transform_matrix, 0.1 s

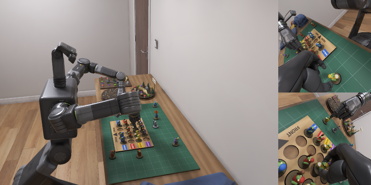R 425 56 60, 21 0 -98, 0 100 0, 4, tips 15 35 124, 15 63 126, 7 43 70, -10 40 62, -21 39 56. L 365 322 78, 0 0 -100, 20 98 0, 23, tips 15 -20 125, 15 -74 125, 6 -43 74, -10 -41 66, -21 -39 59. Base. Camera 185 -1206 875, 19 89 -41, 98 -22 -1
right matrix: -0.978 0.003 0.210 0.425 0.003 1.000 -0.003 0.056 -0.210 -0.002 -0.978 0.060; gripper: 0.004; thumb: 0.015 0.035 0.124; index: 0.015 0.063 0.126; middle: 0.007 0.043 0.070; ring: -0.010 0.040 0.062; little: -0.021 0.039 0.056
left matrix: -0.980 0.199 0.001 0.365 0.199 0.980 -0.003 0.322 -0.001 -0.003 -1.000 0.078; gripper: 0.023; thumb: 0.015 -0.020 0.125; index: 0.015 -0.074 0.125; middle: 0.006 -0.043 0.074; ring: -0.010 -0.041 0.066; little: -0.021 -0.039 0.059
base: 0.000 0.000 0.000

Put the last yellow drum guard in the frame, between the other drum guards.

right matrix: -0.977 0.003 0.212 0.426 0.002 1.000 -0.003 0.054 -0.212 -0.002 -0.977 0.058; gripper: 0.000; thumb: 0.015 0.038 0.123; index: 0.015 0.060 0.125; middle: 0.007 0.043 0.069; ring: -0.010 0.040 0.063; little: -0.021 0.039 0.057
left matrix: -0.981 0.194 -0.001 0.364 0.194 0.981 0.001 0.324 0.001 0.001 -1.000 0.076; index: 0.014 -0.074 0.125; middle: 0.006 -0.043 0.073; ring: -0.010 -0.041 0.065
